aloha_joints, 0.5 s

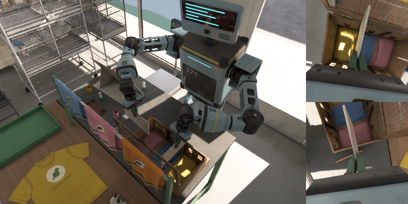R joints 114 27 -109 78 114 -68 -42, 552 -116 243, 1 26 -97, 100 -5 0, 4. L joints 97 39 -86 98 72 -83 60, 544 191 225, 29 0 -96, 1 -100 0, 4. Torso joints 499. Base. Camera 1109 559 1242, -50 -48 -72, -69 72 0
[1.697, 0.680, -1.501, 1.708, 1.251, -1.444, 1.049, 0.04, 1.991, 0.466, -1.904, 1.359, 1.986, -1.183, -0.734, 0.04, 0.499, 0.000, 0.000, 0.000]

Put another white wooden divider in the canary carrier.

[1.697, 0.680, -1.501, 1.707, 1.251, -1.443, 1.048, 0.00, 2.030, 0.475, -1.946, 1.441, 1.949, -1.048, -0.403, 0.00, 0.499, 0.000, 0.000, 0.000]
